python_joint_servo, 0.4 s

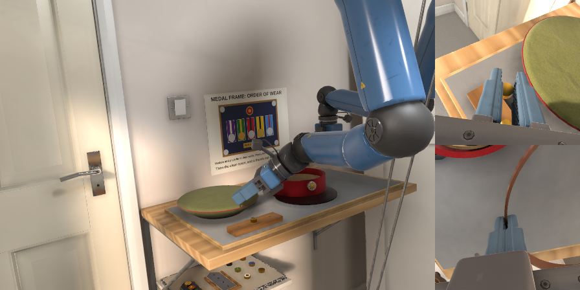R joints 1 13 89 0 -101 -88, 522 -223 113, 2 -1 -100, 100 -5 2, 3. L joints -18 -26 109 -55 -65 -98, 384 289 103, 58 59 -56, 73 -69 3, 16. Torso joints 832. Base. Camera -357 777 383, 85 -50 -15, -52 -85 -9
right.servo_j([0.013, 0.234, 1.559, -0.008, -1.771, -1.536])
right.gripper.move(0.003)
left.servo_j([-0.319, -0.454, 1.904, -0.961, -1.128, -1.703])
left.gripper.move(0.016)
torso.move(0.832)
base.move(0.000, 0.000, 0.000)

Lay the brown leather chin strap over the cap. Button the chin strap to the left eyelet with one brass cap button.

right.servo_j([-0.229, 0.051, 1.795, -0.026, -1.797, -1.200])
right.gripper.move(0.000)
left.servo_j([-0.247, -0.212, 1.943, -0.472, -1.442, -1.936])
left.gripper.move(0.000)
